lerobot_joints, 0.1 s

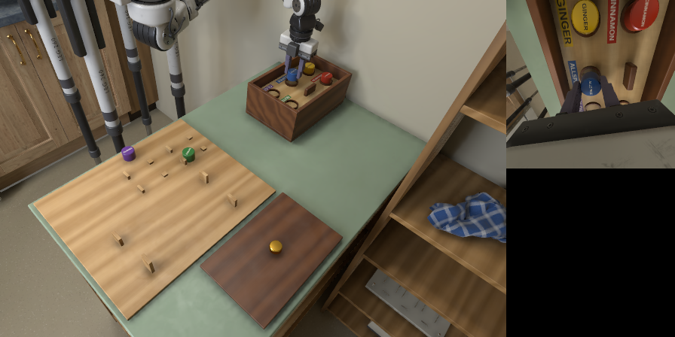R joints -97 100 80 115 76 95 -114, 580 266 129, 0 0 -100, 100 8 0, 35. Torso joints 624. Base. Camera 1053 -613 770, -37 54 -76, 78 62 7
{"j1.pos": -97.1, "j2.pos": 99.9, "j3.pos": 79.5, "j4.pos": 115.4, "j5.pos": 76.5, "j6.pos": 94.9, "j7.pos": -114.4, "grip.pos": 31, "t1.pos": 624.0, "forward.pos": 0.0, "left.pos": 0.0, "turn_left.pos": 0.0}

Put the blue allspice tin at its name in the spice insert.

{"j1.pos": -97.1, "j2.pos": 99.4, "j3.pos": 80.4, "j4.pos": 115.7, "j5.pos": 77.2, "j6.pos": 94.4, "j7.pos": -114.4, "grip.pos": 29, "t1.pos": 624.0, "forward.pos": 0.0, "left.pos": 0.0, "turn_left.pos": 0.0}
